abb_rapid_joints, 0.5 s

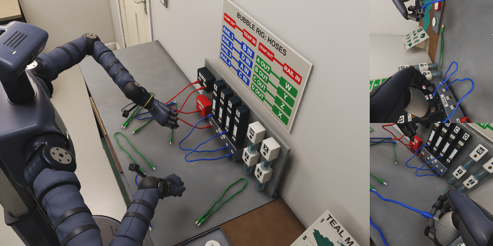R joints 45 83 -70 135 50 -42 46, 393 -246 145, -5 14 -99, 94 35 0, 0, tips 18 36 106, 19 56 108, 7 45 63, -10 43 56, -22 42 51. L joints 81 42 -102 116 25 -35 2, 545 37 186, 73 0 -68, 0 100 0, 11, tips 15 -28 124, 15 -66 125, 6 -43 74, -10 -40 66, -22 -39 60. Torso joints 790. Base. Camera 170 -858 1157, 30 64 -71, 90 -43 0
T_ROB_R: MoveAbsJ [45.2,83.5,-69.9,134.8,49.5,-42.2,46.1], vmax, fine, tool0;
T_ROB_R: g_MoveTo 0.0;
T_ROB_R: Set_thumb [17.6,35.8,106.1];
T_ROB_R: Set_index [18.6,55.6,107.9];
T_ROB_R: Set_middle [6.6,44.7,62.8];
T_ROB_R: Set_ring [-10.2,42.7,56.3];
T_ROB_R: Set_little [-21.5,42.1,51.2];
T_ROB_L: MoveAbsJ [80.8,41.6,-102.2,116.1,25.5,-34.7,1.7], vmax, fine, tool0;
T_ROB_L: g_MoveTo 11.5;
T_ROB_L: Set_thumb [15.0,-28.0,124.0];
T_ROB_L: Set_index [15.3,-65.6,125.3];
T_ROB_L: Set_middle [6.5,-43.4,73.8];
T_ROB_L: Set_ring [-10.2,-40.5,66.0];
T_ROB_L: Set_little [-21.7,-39.0,59.6];
Set_torso [790.1];
Set_base [0.0,0.0,0.0];

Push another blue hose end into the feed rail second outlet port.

T_ROB_R: MoveAbsJ [49.8,78.0,-69.5,126.6,75.5,-42.2,9.3], vmax, fine, tool0;
T_ROB_R: Set_thumb [19.6,51.2,97.8];
T_ROB_R: Set_index [21.5,42.2,99.1];
T_ROB_R: Set_middle [6.5,45.2,63.2];
T_ROB_R: Set_ring [-10.6,42.1,56.1];
T_ROB_R: Set_little [-21.1,42.2,51.0];
T_ROB_L: g_MoveTo 11.6;
T_ROB_L: Set_thumb [15.1,-27.6,124.1];
T_ROB_L: Set_index [15.1,-65.7,125.2];
T_ROB_L: Set_middle [6.4,-43.3,73.9];
T_ROB_L: Set_little [-21.4,-39.1,59.7];
